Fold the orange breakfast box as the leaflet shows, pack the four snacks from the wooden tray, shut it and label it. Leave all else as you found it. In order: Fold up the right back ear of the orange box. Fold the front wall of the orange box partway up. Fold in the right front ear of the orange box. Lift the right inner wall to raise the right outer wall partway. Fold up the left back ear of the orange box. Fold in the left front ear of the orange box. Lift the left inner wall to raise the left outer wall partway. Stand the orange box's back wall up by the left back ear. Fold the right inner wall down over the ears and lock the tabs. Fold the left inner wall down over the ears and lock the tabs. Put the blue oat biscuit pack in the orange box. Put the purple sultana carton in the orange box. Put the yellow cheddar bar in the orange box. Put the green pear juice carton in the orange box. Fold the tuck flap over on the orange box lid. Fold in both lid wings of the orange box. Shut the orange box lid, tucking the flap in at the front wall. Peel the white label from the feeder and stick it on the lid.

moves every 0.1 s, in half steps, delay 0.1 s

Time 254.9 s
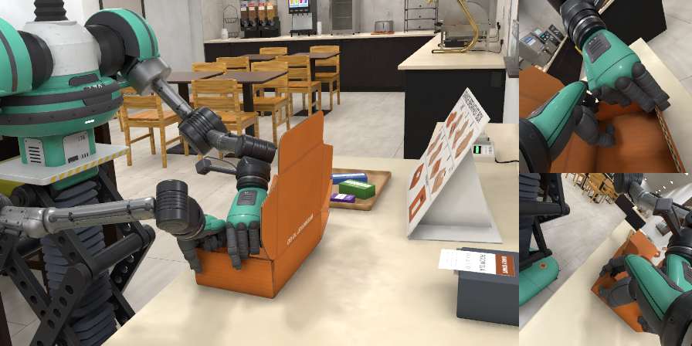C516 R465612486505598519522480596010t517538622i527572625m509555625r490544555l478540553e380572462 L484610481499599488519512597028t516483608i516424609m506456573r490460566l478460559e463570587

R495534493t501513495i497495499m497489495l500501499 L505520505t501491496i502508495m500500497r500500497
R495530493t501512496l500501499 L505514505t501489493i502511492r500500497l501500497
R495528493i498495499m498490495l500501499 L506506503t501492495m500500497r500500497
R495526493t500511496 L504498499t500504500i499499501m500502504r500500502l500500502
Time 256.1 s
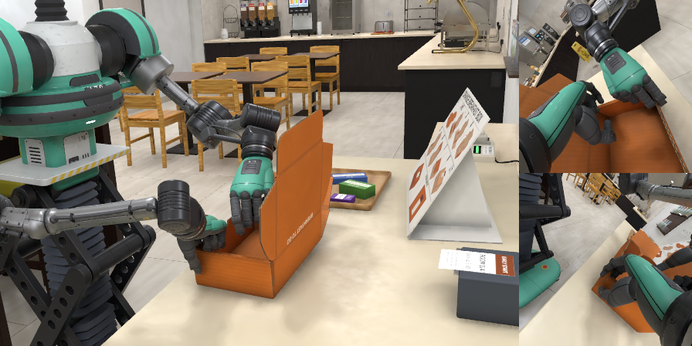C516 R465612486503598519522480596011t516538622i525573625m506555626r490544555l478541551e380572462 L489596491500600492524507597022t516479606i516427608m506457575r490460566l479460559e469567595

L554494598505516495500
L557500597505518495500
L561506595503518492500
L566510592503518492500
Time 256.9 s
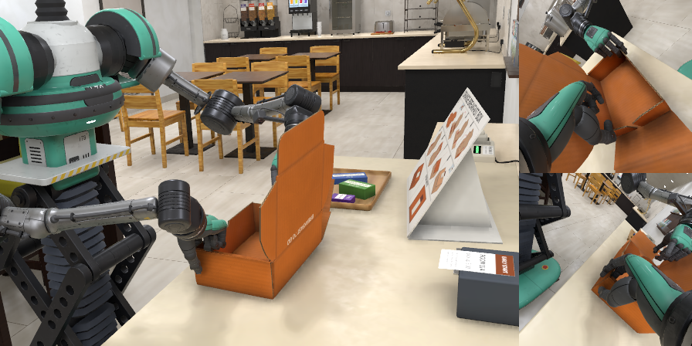C516 R465612486503598519522480595011t516538623i525572625m505555626r490544555l478541551e380572462 L512598528509599495546500589022t516479606i516427608m506457575r490460566l479460559e473563616

L513554516
L507550505
L502538500
L500530498
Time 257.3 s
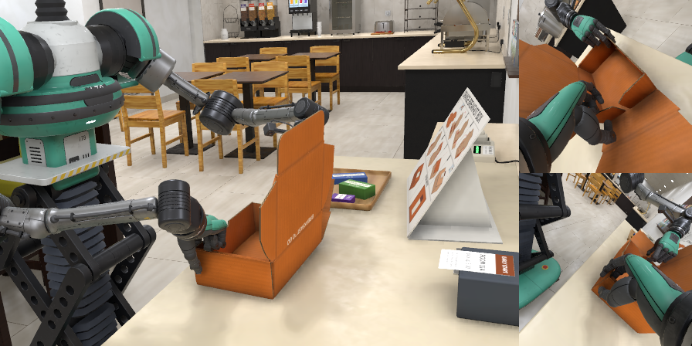C516 R465612486503598519522480595011t516538623i525572625m505555626r490544555l478541551e380572462 L514607532510599495549500587022t516479606i516427608m506457575r490460566l479460559e472565617

L500526500
L500520498
L498512498
L501508496
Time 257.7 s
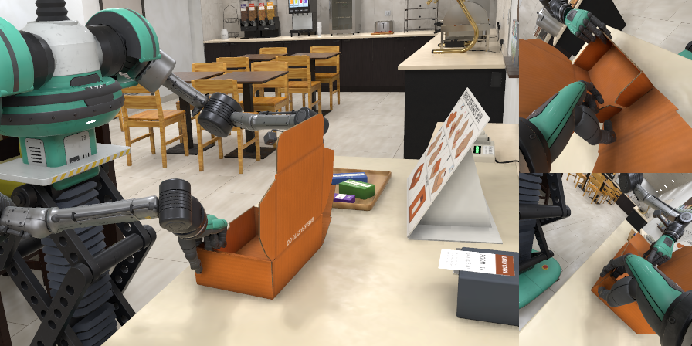C516 R465612486503598519522481596011t516538623i525572625m505555626r490544556l478541551e381572462 L514611532510599495549500587022t516479606i516427608m506457573r490460566l479460559e471566617

Lm500500501
hold
hold
Lm500499502
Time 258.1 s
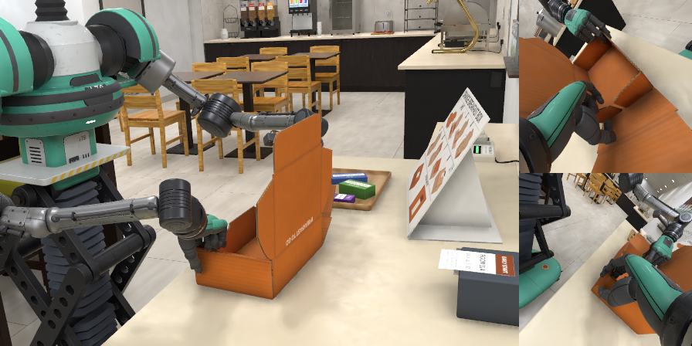C516 R465612486503598519522481596011t516538623i525572625m505555626r490544556l478541551e381572462 L514612532510599495549500587022t516479606i516427608m506457573r490460566l479460559e471566617

L500506498m500499503
L500508500
L498512502
L498514502
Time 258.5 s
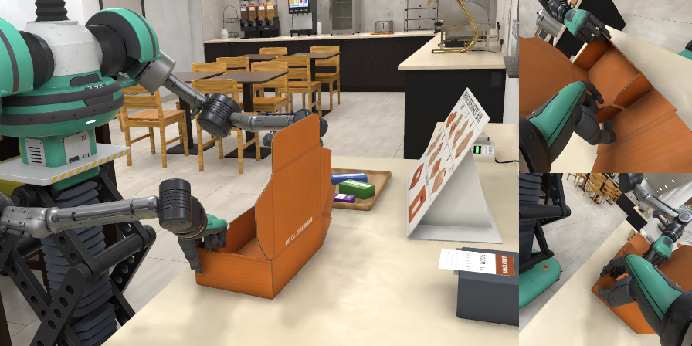C516 R465612486503598519522481596011t516538623i525572625m505555626r490544556l478541551e381572462 L514612532510599494549500587022t516479606i516427608m506456573r490460566l479460559e471566617

L498514502m500500503
Lm500500504
hold
hold
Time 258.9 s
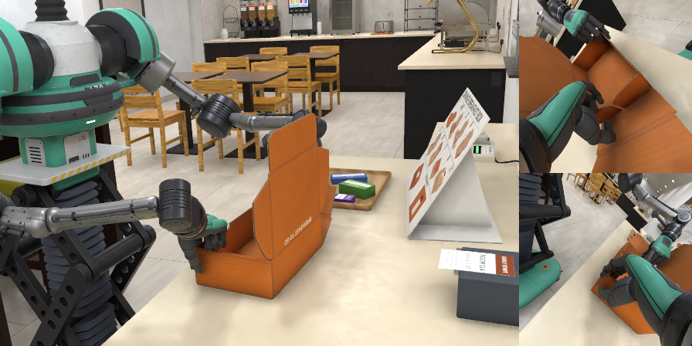C516 R465612486503598519522481596011t516538623i525572625m505555626r490544556l478541551e381572462 L513612532511599494549500587022t516479606i516427608m506457573r490460566l479460559e470566618

R497522493t501514495i498494498m500488494
Rt502520491i498490497m500485492
R497524495t502521491 L500508500
Rt502522491i498490498m499484492 L500504500m499499504
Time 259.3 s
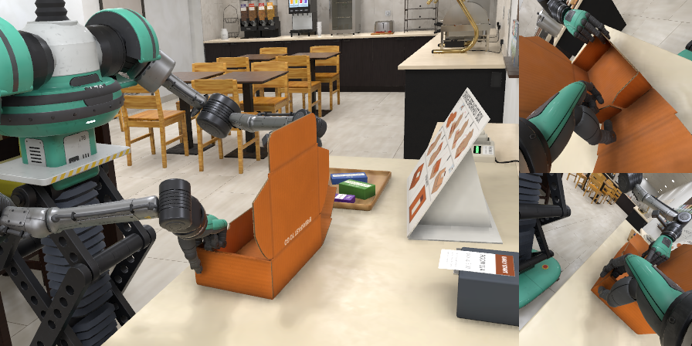C516 R465612486503598519522481596010t516538622i525571625m507555626r490544556l478541551e381572462 L513612532510599494549500587022t516479606i516427608m506457574r490460566l479460559e470566618

R497524495i498490498 L500494498
L502482498
L502458498
L502438502499496504500m500500499
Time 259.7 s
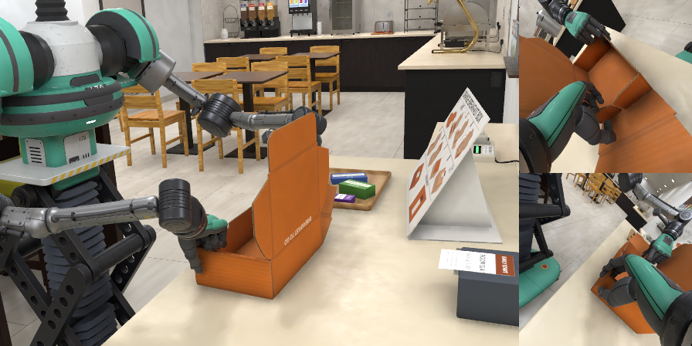C516 R465612486503598519522481596010t517538623i526571625m509554626r490544556l478541551e380572462 L513608533510599495549499587023t516479606i516427608m506456577r490460566l479460559e471565618

L497418516496490511500m501500498
L492408533495482517500
L488406547494476523500m500500498e501480555
L488416549494476523500
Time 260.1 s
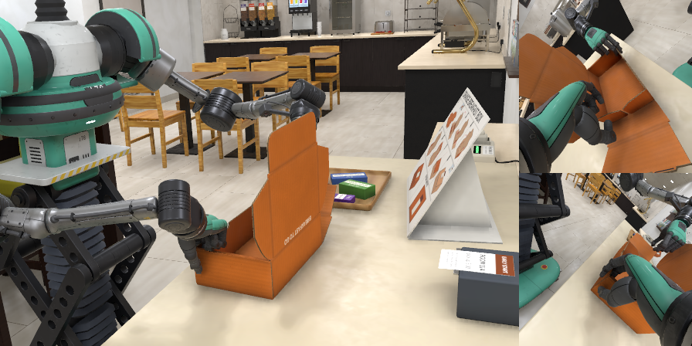C516 R465612486503598519522480595010t517538623i526571625m509554626r490544556l478541551e380572462 L511590539501600492538507592023t516479606i516427608m506456575r490460566l479460559e472562625

L492448533495484517500
hold
hold
hold
